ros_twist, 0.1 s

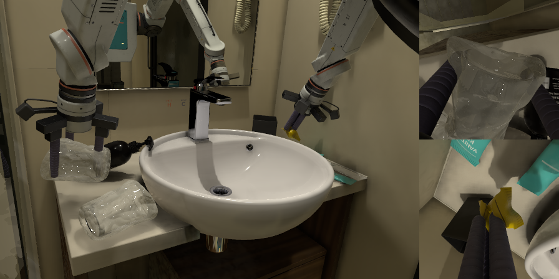R 745 -340 98, 50 -3 -87, -87 4 -50, 8. L 710 315 91, 26 8 -96, 96 6 26, 78. Camera 44 382 361, 82 -49 -31, -50 -87 6

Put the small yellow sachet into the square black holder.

right_twist: {linear: {x: 0.100, y: 0.082, z: 0.133}, angular: {x: 0.02, y: 0.08, z: -0.03}}
right_gripper: {position: 0.000}
left_twist: {linear: {x: -0.026, y: -0.101, z: 0.118}, angular: {x: 0.12, y: -0.29, z: -0.39}}
left_gripper: {position: 0.069}
